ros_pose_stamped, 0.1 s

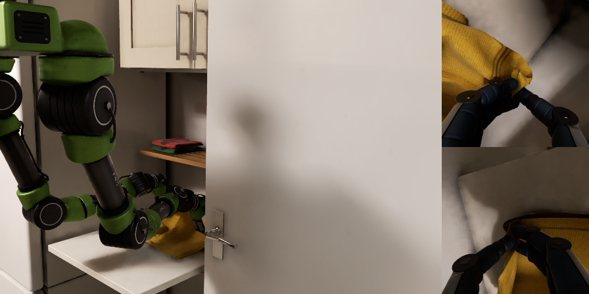R 733 14 917, 53 -1 -85, -85 0 -53, 0, tips 0 -7 146, 12 4 147, -12 5 147. L 754 238 976, 73 0 -69, 59 51 62, 0, tips 0 7 145, 12 -6 146, -12 -5 146. Camera -379 -1027 1492, 73 66 -17, 67 -74 2
right_pose: {position: {x: 0.7331, y: 0.0143, z: 0.9174}, orientation: {x: -0.679, y: 0.680, z: -0.198, w: 0.193}}
right_gripper: {position: 0.0000}
right_thumb: {thumb_x: 0.0000, thumb_y: -0.0075, thumb_z: 0.1455}
right_index: {index_x: 0.0115, index_y: 0.0042, index_z: 0.1471}
right_middle: {middle_x: -0.0115, middle_y: 0.0047, middle_z: 0.1471}
left_pose: {position: {x: 0.7543, y: 0.2382, z: 0.9756}, orientation: {x: 0.453, y: 0.799, z: 0.194, w: 0.345}}
left_gripper: {position: 0.0000}
left_thumb: {thumb_x: 0.0000, thumb_y: 0.0072, thumb_z: 0.1453}
left_index: {index_x: 0.0115, index_y: -0.0058, index_z: 0.1464}
left_middle: {middle_x: -0.0115, middle_y: -0.0046, middle_z: 0.1461}

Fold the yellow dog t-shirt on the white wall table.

right_pose: {position: {x: 0.7434, y: 0.0136, z: 0.9120}, orientation: {x: -0.683, y: 0.683, z: -0.185, w: 0.179}}
right_thumb: {thumb_x: 0.0000, thumb_y: 0.0176, thumb_z: 0.1311}
right_index: {index_x: 0.0115, index_y: -0.0152, index_z: 0.1366}
right_middle: {middle_x: -0.0115, middle_y: -0.0149, middle_z: 0.1366}
left_pose: {position: {x: 0.7751, y: 0.2380, z: 0.9582}, orientation: {x: 0.455, y: 0.802, z: 0.189, w: 0.337}}
left_thumb: {thumb_x: 0.0000, thumb_y: -0.0173, thumb_z: 0.1310}
left_index: {index_x: 0.0115, index_y: 0.0130, index_z: 0.1372}
left_middle: {middle_x: -0.0115, middle_y: 0.0137, middle_z: 0.1363}
